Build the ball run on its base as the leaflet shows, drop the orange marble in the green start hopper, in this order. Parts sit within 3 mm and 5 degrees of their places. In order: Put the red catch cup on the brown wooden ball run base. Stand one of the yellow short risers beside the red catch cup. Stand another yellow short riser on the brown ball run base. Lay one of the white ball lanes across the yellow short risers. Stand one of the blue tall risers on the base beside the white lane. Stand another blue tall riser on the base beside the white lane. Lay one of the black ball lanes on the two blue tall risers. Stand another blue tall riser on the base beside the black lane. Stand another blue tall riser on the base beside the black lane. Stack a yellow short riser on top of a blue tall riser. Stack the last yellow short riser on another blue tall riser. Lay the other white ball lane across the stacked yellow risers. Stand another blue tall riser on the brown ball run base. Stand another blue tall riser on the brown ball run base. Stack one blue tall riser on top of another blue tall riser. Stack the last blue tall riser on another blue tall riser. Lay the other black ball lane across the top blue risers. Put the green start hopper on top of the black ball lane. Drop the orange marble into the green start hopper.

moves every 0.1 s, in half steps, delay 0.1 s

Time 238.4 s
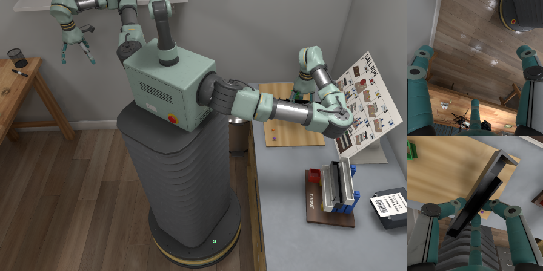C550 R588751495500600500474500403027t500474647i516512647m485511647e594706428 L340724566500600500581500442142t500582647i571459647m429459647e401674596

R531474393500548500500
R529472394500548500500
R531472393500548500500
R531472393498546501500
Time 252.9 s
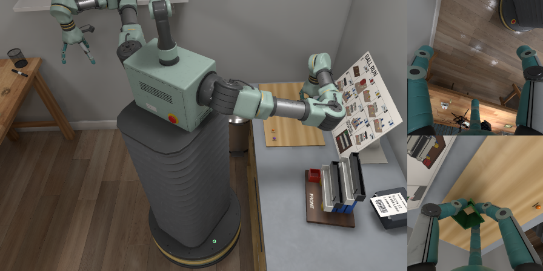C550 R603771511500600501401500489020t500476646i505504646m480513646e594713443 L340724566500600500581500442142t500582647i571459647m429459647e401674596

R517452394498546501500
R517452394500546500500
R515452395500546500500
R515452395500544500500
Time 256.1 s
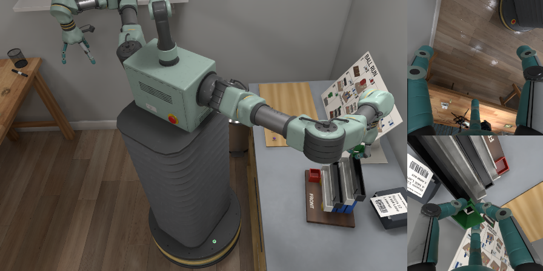C550 R617739423501600501468499595021t500476646i506504646m480513646e564666377 L340724566500600500581500442142t500582647i571459647m429459647e402674596

R499508498
R499508498
R498508497
R498508497
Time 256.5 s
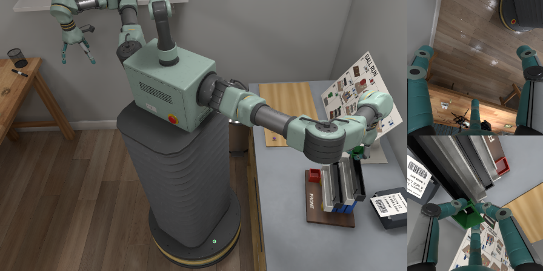C550 R617741423500600501468499595021t500476646i506504646m480513646e565667377 L340724566500600500581500442142t500582647i571459647m429459647e402674596

R498506497
hold
R498500497
hold
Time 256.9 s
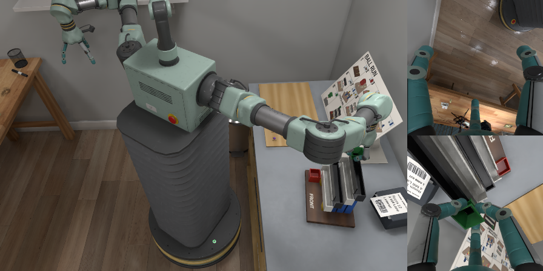C550 R617742422501600501468499595021t500476646i506504646m480513646e565667377 L340724566500600500581500442142t500582647i571459647m429459647e402674596

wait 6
R497496500t500503499i497499499m505495498
Rt500501500i499500500m501500500
R497494500t500498500i501501500m499501500
R499494498t500497500i502501500m498501500
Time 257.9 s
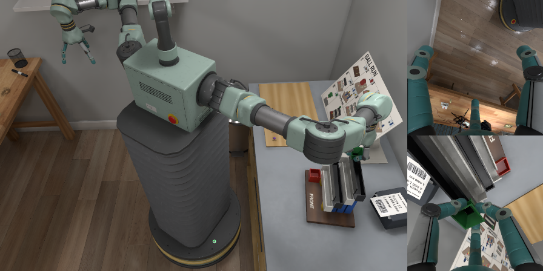C550 R617742422501600501468499595022t500475646i506504647m479514646e564667377 L340724566500600500581500442142t500582647i571459647m429459647e402674596

R499492498t500496500i504502500m497501500
Rt500492500i511506500m492503500
Rt500485500i524514500m486507500
Rt500489500i523513500m488506500
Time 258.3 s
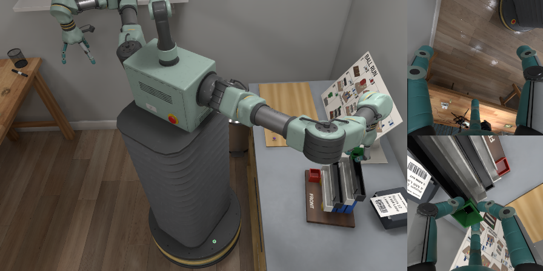C550 R617741422501600501468499595035t500469646i512508646m474516646e564667377 L340724566500600500581500442142t500582647i571459647m429459647e402674596

Rt500496500i517509500m494503500
Rm500499500
Rm502499500
R496494498
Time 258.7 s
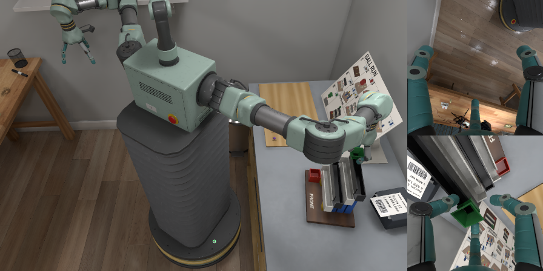C550 R617741422501600501468499595061t500462646i532519647m466519647e564666377 L340724566500600500581500442142t500582647i571459647m429459647e402674596

R496474498e495500496
R496452501
R484436519
R470436537
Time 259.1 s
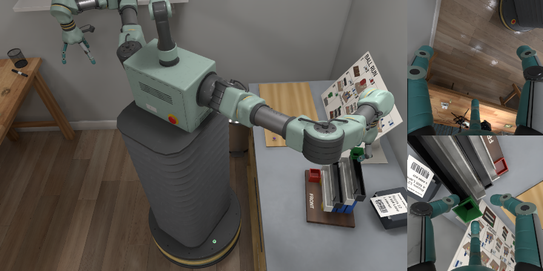C550 R616736422501600501468499595060t500462646i533519647m467519647e564666376 L340724566500600500581500442142t500582647i571459647m429459647e402674596

R460454547
R462474543
R474490529
R488496514
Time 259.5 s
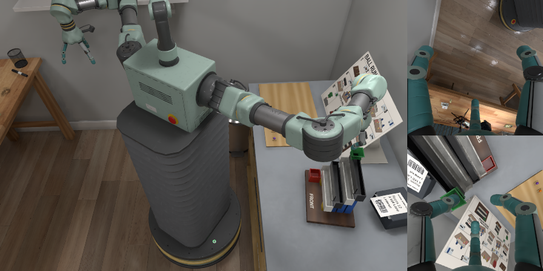C550 R610729430501600501468500595060t500462646i533519647m467519647e563664377 L340724566500600500581500442142t500582647i571459647m429459647e402674596

hold
hold
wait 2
Rt500494502i506503502m494503502
Rt500483504i518510504m482510504
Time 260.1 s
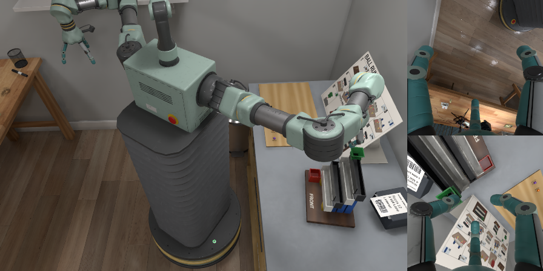C550 R610729431501600501468499595060t500462646i533519647m467519647e564664377 L340724566500600500581500442142t500582647i571459647m429459647e402674596

Rt500465502i529517502m471516502
Rt500464499i529517499m471516499
Rt500476497i523513496m477513496
Rt500487497
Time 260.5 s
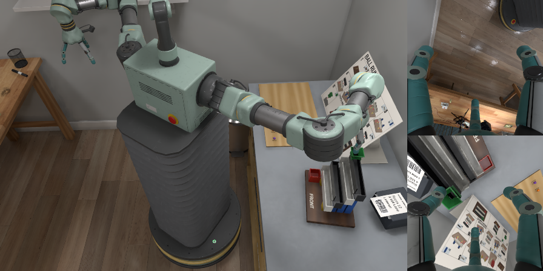C550 R610729431501600501468499595120t500431650i558534650m442533650e564664377 L340724566500600500581500442142t500582647i571459647m429459647e402674596

Rt500494498
hold
hold
R485510516500496500500t500506500i497498500m504498500
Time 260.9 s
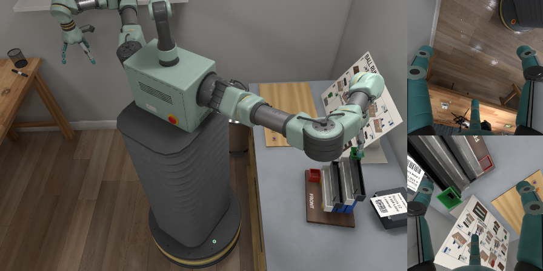C550 R610729431501600501468499595142t500418647i571540647m429540647e564664377 L340724566500600500581500442142t500582647i571459647m429459647e402674596

R469524535500492500500t500514500i490494500m510494500
R450542561500486500500i490495500m510494500
R439554576500482500500t500510499i491495499m509495499
R430562588500478500500t500506500i491495500m509495500
